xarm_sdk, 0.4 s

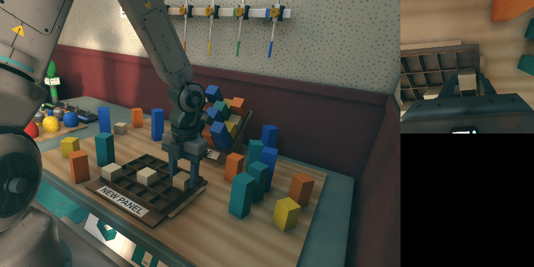R 458 4 51, 1 0 -100, 0 -100 0, 54. Base. Camera 10 -317 408, 79 49 -38, 55 -83 7
arm.set_servo_cartesian([457.9, 3.9, 50.5, 179.9, -0.4, 0.2])
arm.set_gripper_position(416)
base.move(0.0, 0.0, 0.0)

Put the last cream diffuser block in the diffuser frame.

arm.set_servo_cartesian([472.2, 26.2, 90.0, 179.8, -0.4, 1.2])
base.move(-0.3, 0.0, 0.0)
